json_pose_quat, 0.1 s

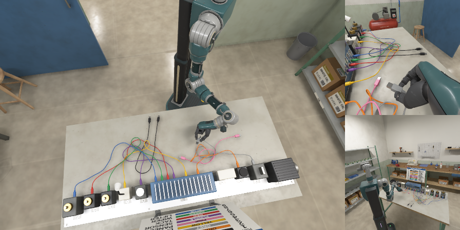R 276 -492 104, 6 -61 -79, -100 -10 0, 4, tips 17 33 125, 16 59 126, 7 45 63, -10 43 56, -22 42 51. Base. Camera 277 -820 1142, -19 34 -92, 86 51 1
{"arm": {"position": [0.276, -0.492, 0.104], "rotation": [0.220, 0.701, -0.635, 0.240], "gripper": 0.004, "thumb": [0.017, 0.033, 0.125], "index": [0.016, 0.059, 0.126], "middle": [0.007, 0.045, 0.063], "ring": [-0.010, 0.043, 0.056], "little": [-0.022, 0.042, 0.051]}, "base": [0.000, 0.000, 0.000]}

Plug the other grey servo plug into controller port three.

{"arm": {"position": [0.262, -0.511, 0.102], "rotation": [0.222, 0.685, -0.654, 0.231], "gripper": 0.000, "thumb": [0.018, 0.044, 0.122], "index": [0.018, 0.048, 0.122], "little": [-0.021, 0.042, 0.051]}}
